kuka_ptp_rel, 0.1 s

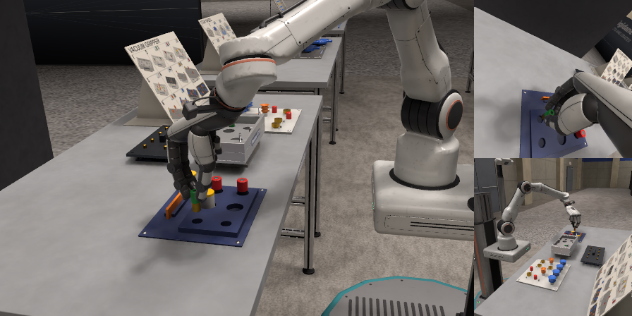R joints -53 25 85 -64 85 74, 539 414 75, 0 0 -100, 85 -53 0, 8, tips 22 53 176, 33 82 178, 8 80 178, -14 57 85, -30 57 76. Torso joints 374. Base. Camera 251 1203 468, 23 -90 -37, -97 -23 -4

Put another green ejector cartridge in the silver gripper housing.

PTP_REL {A1 0.93, A2 -2.47, A3 1.39, A4 0.03, A5 0.35, A6 -1.57}
GRIP(0.0)
SET_ring({ring_x -0.1, ring_y 0.6, ring_z -2.3})
SET_little({little_x -0.6, little_y 0.8, little_z -1.8})
